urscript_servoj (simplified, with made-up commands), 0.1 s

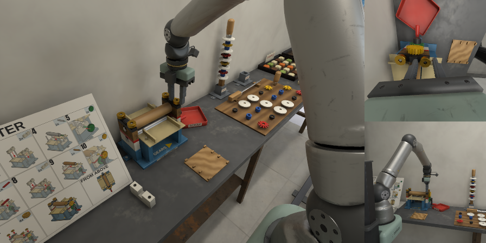R joints 27 33 16 94 -11 54 73, 568 -145 178, 0 0 -100, -99 -17 0, 36. Torso joints 513. Base. Camera 111 284 569, 55 -56 -62, -70 -72 2
servoj([0.4778, 0.5813, 0.2872, 1.6398, -0.1911, 0.9507, 1.2758])
rq_move(172)
set_torso([0.513])
set_base([0.000, 0.000, 0.0000])

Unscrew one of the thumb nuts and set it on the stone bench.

servoj([0.4042, 0.5722, 0.1847, 1.6421, -0.1214, 0.9404, 1.6416])
